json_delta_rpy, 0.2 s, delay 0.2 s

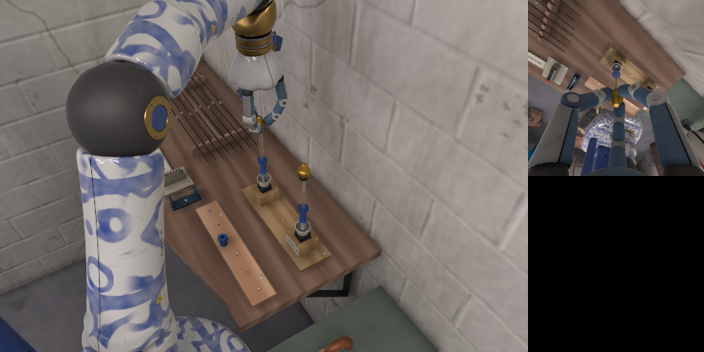R 454 262 216, -1 0 -100, -3 -100 0, 14, tips 0 -15 146, 15 3 145, -10 12 146. Camera 87 -256 699, 41 58 -70, 78 -62 -5

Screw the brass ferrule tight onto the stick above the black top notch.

{"arm": {"position": {"x": -0.1, "y": -0.3, "z": 0.1}, "rotation": {"roll": 0.0, "pitch": 0.1, "yaw": -3.0}, "grip": 0.00, "index": {"index_x": -1.2, "index_y": 0.8, "index_z": -0.1}, "middle": {"middle_x": -0.1, "middle_y": -0.9, "middle_z": 0.0}}}
